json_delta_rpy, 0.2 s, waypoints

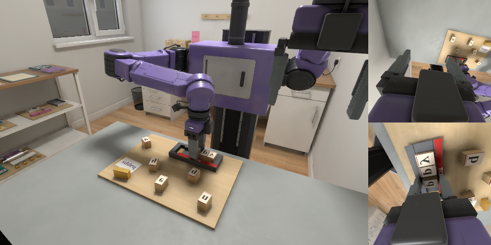R 375 -4 44, 0 0 -100, 100 0 0, 48. L 554 252 328, 0 0 -100, 0 -100 0, 94. Camera 889 216 436, -79 -41 -46, -47 88 1

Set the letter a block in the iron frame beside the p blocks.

{"right": {"position": {"x": 0.1, "y": 0.0, "z": 1.9}}, "left": {"position": {"x": 0.1, "y": 0.1, "z": 0.0}}}
